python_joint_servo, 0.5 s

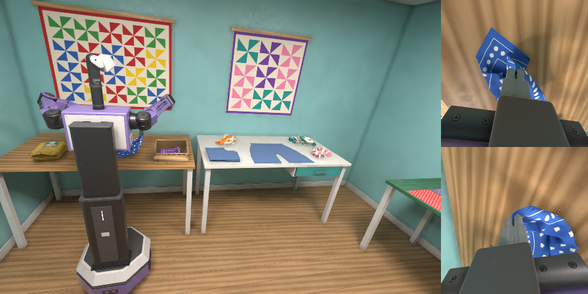R joints 115 36 43 102 66 44 -53, 597 -169 176, 47 11 -88, -80 -38 -47, 2. L joints 105 32 57 103 70 65 -57, 515 105 150, 19 -7 -98, 92 -34 20, 2. Torso joints 834. Base. Camera -1328 -384 881, 89 -25 -39, -23 -97 9
right.servo_j([2.009, 0.630, 0.759, 1.772, 1.149, 0.761, -0.920])
right.gripper.move(0.002)
left.servo_j([1.839, 0.566, 0.990, 1.805, 1.227, 1.126, -1.002])
left.gripper.move(0.002)
torso.move(0.834)
base.move(0.000, 0.000, 0.000)

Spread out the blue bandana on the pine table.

right.servo_j([2.081, 0.653, 0.846, 1.706, 1.465, 0.856, -1.342])
right.gripper.move(0.000)
left.servo_j([1.967, 0.688, 1.033, 1.782, 1.359, 1.159, -1.372])
left.gripper.move(0.006)
